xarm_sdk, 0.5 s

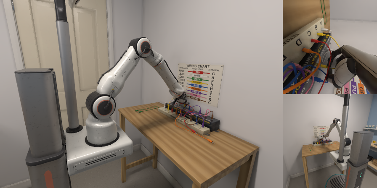R 826 150 114, 83 -13 -54, 17 99 1, 0, tips 25 56 154, 33 75 157, 9 61 96, -14 58 85, -30 58 77. Base. Camera -81 -642 472, 48 84 -24, 87 -50 1
arm.set_servo_cartesian([826.1, 149.6, 113.8, 178.5, 57.0, 169.0])
arm.set_gripper_position(0)
arm.move_thumb(25.0, 56.2, 153.9)
arm.move_index(32.5, 75.1, 157.5)
arm.move_middle(9.4, 61.1, 95.5)
arm.move_ring(-13.8, 57.7, 85.4)
arm.move_little(-29.9, 57.6, 77.2)
base.move(0.0, 0.0, 0.0)

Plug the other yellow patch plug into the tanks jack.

arm.set_servo_cartesian([822.4, 148.0, 96.3, 178.8, 56.6, 169.1])
arm.move_thumb(26.9, 73.6, 144.7)
arm.move_index(30.2, 57.2, 145.2)
arm.move_middle(9.4, 62.7, 90.2)
arm.move_ring(-14.8, 59.7, 80.3)
arm.move_little(-30.2, 59.1, 73.0)
base.move(-0.1, 0.1, 0.0)
